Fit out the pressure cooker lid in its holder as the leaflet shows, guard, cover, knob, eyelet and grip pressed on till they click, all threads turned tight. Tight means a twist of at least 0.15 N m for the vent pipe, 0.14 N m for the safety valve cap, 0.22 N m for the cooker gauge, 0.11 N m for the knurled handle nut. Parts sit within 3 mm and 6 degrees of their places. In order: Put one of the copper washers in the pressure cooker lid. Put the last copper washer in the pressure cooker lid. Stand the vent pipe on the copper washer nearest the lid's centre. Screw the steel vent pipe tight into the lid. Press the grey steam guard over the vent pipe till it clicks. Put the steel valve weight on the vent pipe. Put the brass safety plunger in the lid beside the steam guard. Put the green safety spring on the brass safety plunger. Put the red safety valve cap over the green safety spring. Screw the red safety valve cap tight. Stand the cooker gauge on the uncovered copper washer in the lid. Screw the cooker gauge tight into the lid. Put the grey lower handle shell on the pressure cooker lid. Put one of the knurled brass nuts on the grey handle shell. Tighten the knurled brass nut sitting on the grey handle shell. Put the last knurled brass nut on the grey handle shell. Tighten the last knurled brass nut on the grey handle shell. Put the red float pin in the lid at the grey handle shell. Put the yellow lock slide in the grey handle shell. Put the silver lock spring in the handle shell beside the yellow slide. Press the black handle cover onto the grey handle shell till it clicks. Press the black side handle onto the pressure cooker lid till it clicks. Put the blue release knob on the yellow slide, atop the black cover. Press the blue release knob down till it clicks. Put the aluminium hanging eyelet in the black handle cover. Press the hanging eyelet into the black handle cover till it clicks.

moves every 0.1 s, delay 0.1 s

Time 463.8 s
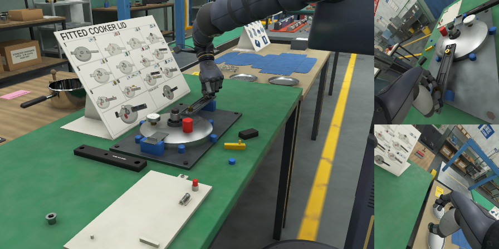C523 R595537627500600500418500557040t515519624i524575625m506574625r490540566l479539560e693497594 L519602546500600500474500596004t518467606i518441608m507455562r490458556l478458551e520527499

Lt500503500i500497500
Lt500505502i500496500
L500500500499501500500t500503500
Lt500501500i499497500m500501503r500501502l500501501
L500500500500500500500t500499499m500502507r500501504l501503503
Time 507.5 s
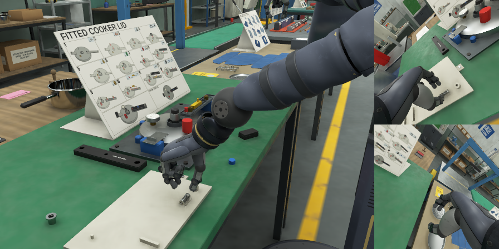C523 R595537627500600500418500557040t515519624i524575625m506574625r490540566l479539560e693497594 L500601407500600500589500455025t515473625i523433626m506433625r490460566l478461560e577508360

L499513500
L499515500500501500500
L500514499
L501511499
L500507500
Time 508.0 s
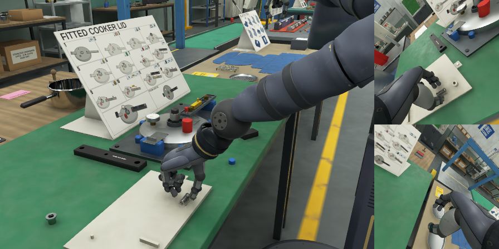C523 R595537627500600500418500557040t515519624i524575625m506574625r490540566l479539560e693497594 L500608406500600500589500454025t515473625i523433626m506433625r490460566l478461560e575512360

L500503500
L500501500
Lt500495500i500506499m500504500
Lt500494500i500507499
Lt500494500m500505500
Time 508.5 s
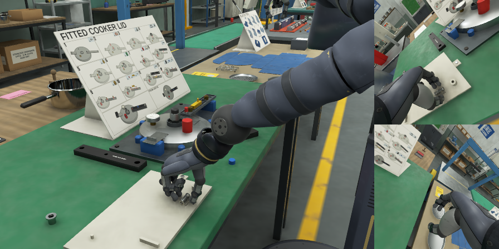C523 R595537627500600500418500557040t515519624i524575625m506574625r490540566l479539560e693497594 L500609406500600500589500454021t515472625i523436625m506435625r490460566l478461560e575513360

Lt500494500i500504500m500505500
Lt500495499i500504500m500505500
Lt500494499m500505500
Lt500499499i500504500m500505500
Lt500498500i500501500m500501500
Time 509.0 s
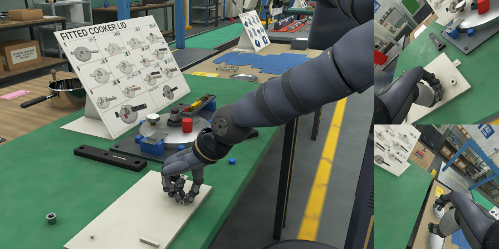C523 R595537627500600500418500557040t515519624i524575625m506574625r490540566l479539560e693497594 L500609406500600500589500454009t515466625i523442625m506442625r490460566l478461560e575513360

Lt500493498i500502499m500502499r500500498l501500498
Lt501491497m500501498r500500497
Lt501490497i500503499m500503498l501500497
Lt501492498i499504499r500500497
Li499505499m500505499r500500497l501500497
Lt501492498
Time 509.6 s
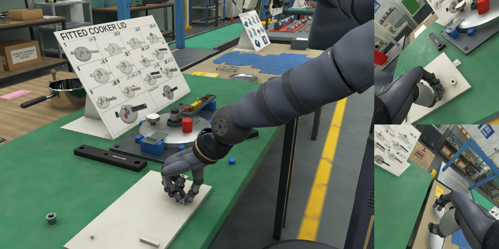C523 R595537627500600500418500557040t515519624i524575625m506574625r490540566l479539560e693497594 L500609406500600500589500454007t515464624i524442625m506442625r490460563l479461557e575513360

Lr500500497l500499498
Lt501491497l500500498
L500498500
L500494500r500499498l500499498
L500485501
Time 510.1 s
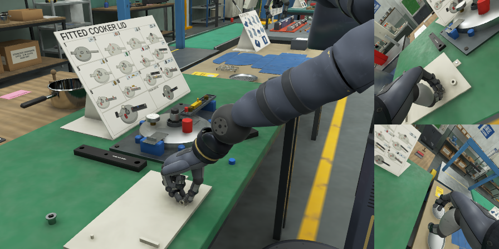C523 R595537627500600500418500557040t515519624i524575625m506574625r490540566l479539560e693497594 L500609406500600500589500454006t515464624i524443626m507443626r490460559l479461553e575513360

L500477504
L500471515m499504498r500499499l500499499e509496500
L499470528e510510502
L498479540500499500500e500523504
L498489547r500499499l500499499e490532506
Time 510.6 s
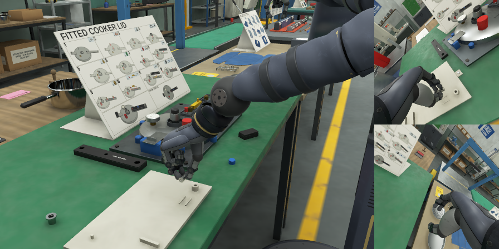C523 R595537627500600500418500557040t515519624i524575625m506574625r490540566l479539560e693497594 L500596413500600500589500454006t516464624i524443626m506443625r490459557l478459552e578511360

L497493547e482532507
L497494544e468517505
L498495538e441480501
L499496534e427459503
L500497532e431464512
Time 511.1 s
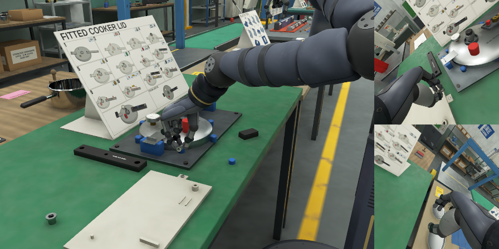C523 R595537627500600500418499557040t515519624i524575625m506574625r490540566l479539560e693497594 L498591437499600500589500455006t516464624i524443626m506443625r490458556l478458551e562518362

L499496534501499500500e435473520
L498495541e427476534
L498494548500499500500e424479548
Re500501501 L499494552e432487555
Re500501501 L500494552e447497554
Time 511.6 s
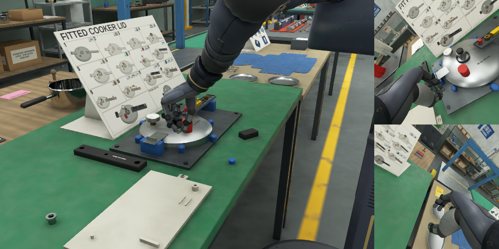C523 R595537627500600500418499557040t515519624i524575625m506574625r490540566l479539560e693497594 L497589458499600500590501455006t516464624i524443626m506443625r490458556l478458551e521502376

L503493551500499499500
L507493550e468513551
L511493550
L515494548
L515493549
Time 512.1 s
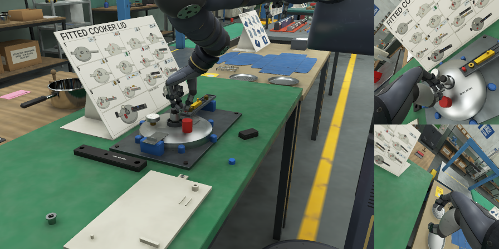C523 R595537627500600500418499557040t515519624i524575625m506574625r490540566l479539560e693496594 L499586487500600500590500457006t516464624i524443626m506443625r490458556l478458551e498505405

L516493549500499500500e485505560
L516493548e490503560
L516492548e495503557
L515492548e499502554
L515495547500499500500t501492498i499505498r499499499e503504552
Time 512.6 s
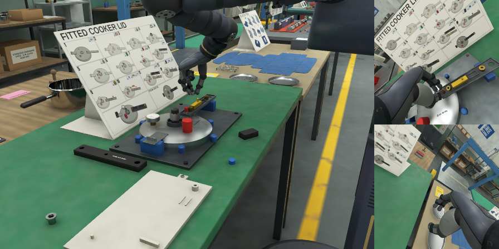C523 R595537627500600500418500557040t515519624i524575625m506574625r490540566l479539560e693496594 L507582514500600500591500457006t516464624i524443626m506443625r490458556l478458551e490508438

L515502545e508508551
L514510540e510510544
L509521526e509515528
L504527512e507517514
L501525503e505516505
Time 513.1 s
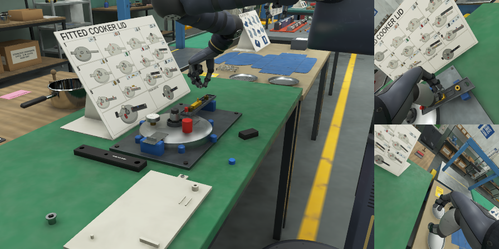C523 R595538627500600500418500557040t515519624i524575625m506574625r490540566l479539560e693496594 L514586537500600499591500458006t515465624i524444625m506443625r490457555l478458551e493513463

L499517499e503510501
L499508499e501504500
L500502500
hold
hold
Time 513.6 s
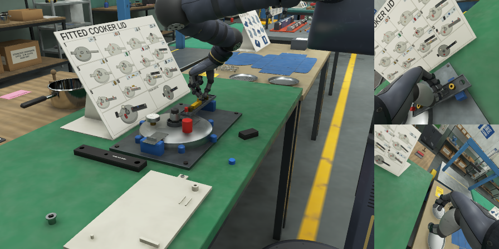C523 R595537627500600500418500557040t515519624i524575625m506574625r490540566l479539560e693496594 L514594538500600500591500458006t515465624i524444625m506443625r490457555l478458551e495517464

L500501499503500499500
L499502498505500498500
L499503498506500497500
L499502498506500497500
L500502498506500497500
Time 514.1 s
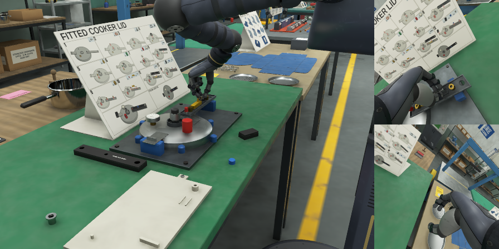C523 R595537627500600500418500557040t515519624i524575625m506574625r490540566l479539560e693496594 L514594538502600505591500458006t515465624i524444625m506443625r490457555l478458551e494519460

L499503499506500497500
L499503499505501497500
L499503499504501497500
L500504500503500498500
L500505499
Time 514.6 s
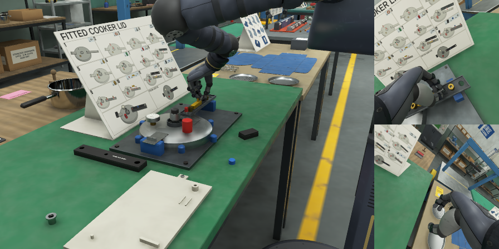C523 R595537627500600500418500557040t515519624i524575625m506574625r490540566l479539560e693496594 L514596538508598516590499457006t515465624i524444625m506443625r490457555l478458551e493521454

L500504499
L499502498
L499502498500500500500
L499502498
Le499497501
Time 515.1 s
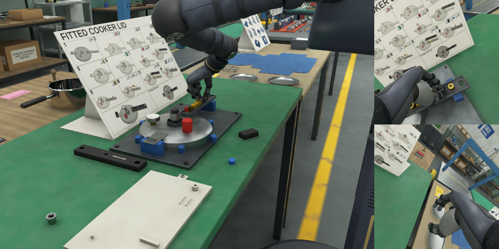C523 R595537627500600500418500557040t515519624i524575625m506574625r490540566l479539560e693496594 L514597537508598517591500458006t516465625i524444625m506444624r490457555l478458551e493522453

hold
hold
hold
Lt500493498i499503499m500501500
Lt500498500i500501500
Lt500501500i500499500m500499500
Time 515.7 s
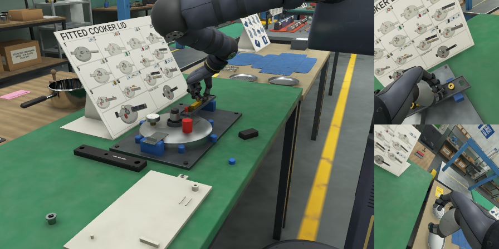C523 R595537627500600500418500557040t515519624i524575625m506574625r490540566l479539560e693496594 L513597537509598518591500458006t516465625i523444625m506444624r490457555l478458551e493521453

Lt500502500i500498500m500498500
Lt500503500i500496500m500496500
Lt500504500i500495500m500495501
L500501499i500494500m500491501r500502504l501502503
Lt500502499m500490502r500501503l501503505
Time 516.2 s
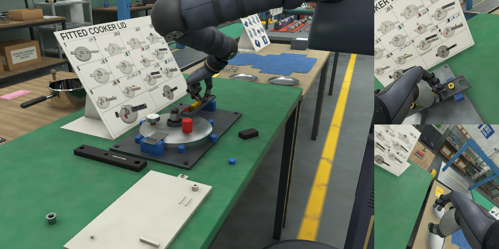C523 R595537627500600500418500557040t515519624i524575625m506574625r490540566l479539560e693496594 L513597537509598517591500458013t516469625i524440625m506443623r490457555l478458551e493521453

Lt499501499m500495501r500502507l501503505
Lr500501504l500501505
hold
Lm501498501r500500502l500500503
Lr500500502
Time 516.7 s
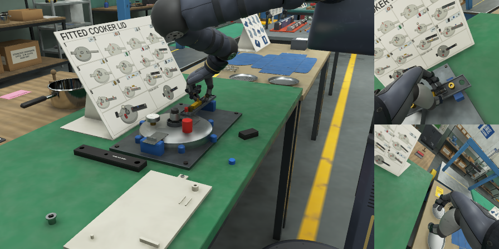C523 R595537627500600500418500557040t515519624i524575625m506574625r490540566l479539560e693496594 L514597537509598517591500458020t515471624i523436625m506436624r490460562l478461558e493521453

Lr500500502
Lm500498502r500500502
L500498500m500497502
L500488500l501500500
L499475500t500505500i500495500m500493501
L498461499500501500500t500513500i500487500m500488499e494476495
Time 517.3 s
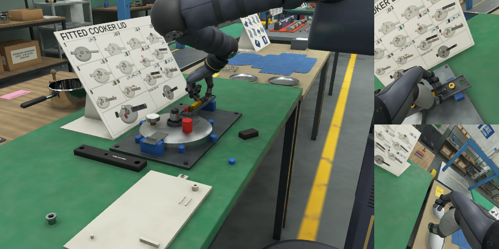C523 R595537627500600500418500557040t515519624i524575625m506574625r490540566l479539560e693496594 L514595537509598517591499458021t515471624i523436625m507434626r490460566l478461559e493520453

L496454494500503501500t500516500i500484500m500486499e493470489
L486465482500510501500e493473466
L473482469500518502500e495476441
L467497461501522502500e502483432
Re500503500 L465507459501524502500e508486433
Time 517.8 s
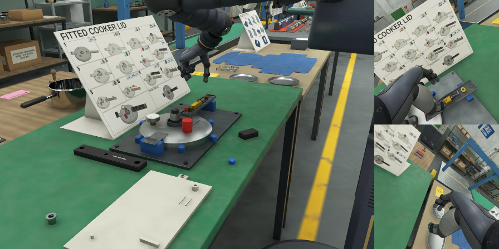C523 R595537627500600500418500557040t515519624i524575625m506574625r490540566l479539560e693496594 L507577529509598516583501444053t515487624i524419625m507419626r490460566l479461559e490506437

L465512459501524503500e512488442
L466512461501523503500e512484454
Re501500500 L470511465500521502500e511481469
L474509469500519502500
L478508474500516502500
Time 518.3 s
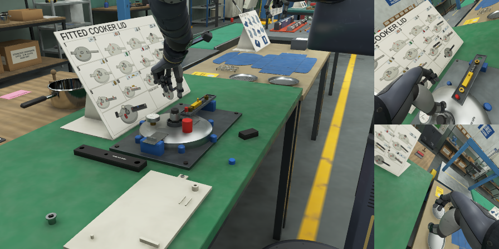C523 R595537627500600500418500557040t515519624i524575625m506574625r490540566l479539560e693497594 L489582507511599512551505414055t515488624i524419625m507418626r490460566l479461559e496498409

L484505482500511502500e500478505
L488503489500507502500e500486504
L491503491499505501500e501497498
L492502491499505501500e502506493
L493504490500506501500e504513487
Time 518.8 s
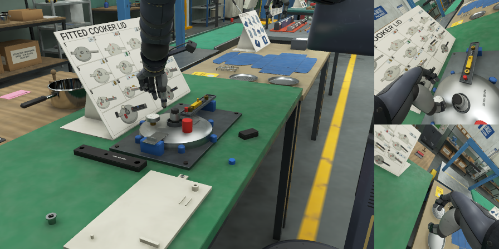C523 R595537627500600500418500557040t515519624i524575625m506574625r490540566l479539560e693498594 L481585497510599510534507406055t515488624i524419625m507418626r490460566l479461559e497489409

L492503490500506501500e506519483
L492503490500506501500
L491503490500506501500
L485505483499511502500
L477508473499516503500e509525486
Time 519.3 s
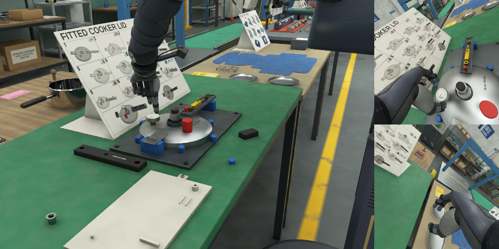C523 R595537627500600500418500557040t515519624i524575625m506574625r490540566l479539560e693497594 L476587491509599509523507403055t515488624i524419625m507418626r490460566l479461559e500498401

L471511465499520503500
L467512461499522504500
L466511461499523504500
L467512461498524504500
L470513464498522505500
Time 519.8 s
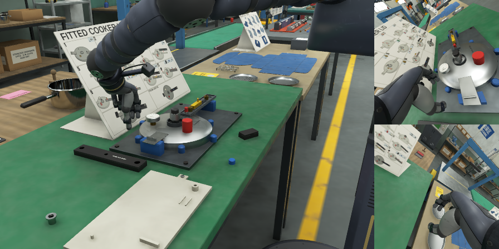C523 R595537627500600500418499557040t515519624i524575625m506574625r490540566l479539560e693498594 L460593472505600504485505401055t515488624i524419625m507418626r490460566l479461559e502509399

L474515469498519504500e491511524
L480516477498514503500
L489517488498508502500
L496514495
L499506498499501501500
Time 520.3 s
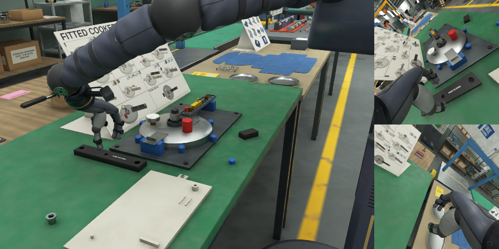C523 R595537627500600500418500557040t515519624i524575625m506574625r490540566l479539560e693497594 L448601457501600501456501410055t515488624i524419625m507418626r490460566l479461559e497516411

L500502499
hold
L500500500
L499503500
L499509500
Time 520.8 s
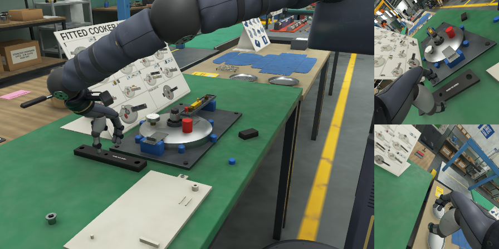C523 R595537627500600500418500557040t515519624i524575625m506574625r490540566l479539560e693497594 L448603457500600500455500411055t515488624i524419625m507418626r490460566l479461559e497517412

L500514501
L500514500
L500512500
L500509500
L500507500
